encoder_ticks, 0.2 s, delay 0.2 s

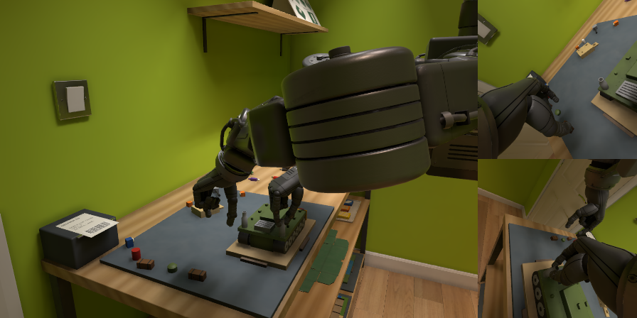R joints 94 1 -115 117 34 -60 94, 357 150 96, 6 7 -100, 70 71 9, 0, tips 10 32 104, 14 50 106, 6 38 52, -9 36 47, -18 35 43. L joints 93 75 -108 129 50 -53 56, 455 247 128, 0 0 -100, -97 23 0, 29, tips 13 -11 104, 12 -68 105, 5 -36 62, -9 -34 56, -18 -33 50. Torso joints 765. Base. Camera 142 760 411, 44 -85 -27, -89 -46 -2
3119,2062,741,3380,2440,1364,3117,0,10,32,104,14,50,106,6,38,52,-9,36,47,-18,35,43,3101,2896,824,3521,2619,1446,2680,29,13,-11,104,12,-68,105,5,-36,62,-9,-34,56,-18,-33,50,765,0,0,2048

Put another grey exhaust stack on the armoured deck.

3119,2063,740,3381,2440,1363,3117,11,11,21,104,13,58,105,6,38,54,-9,35,48,-18,34,45,2962,2837,815,3399,2425,1426,2951,28,12,-11,104,12,-68,105,5,-36,62,-9,-33,56,-18,-33,50,765,0,0,2048
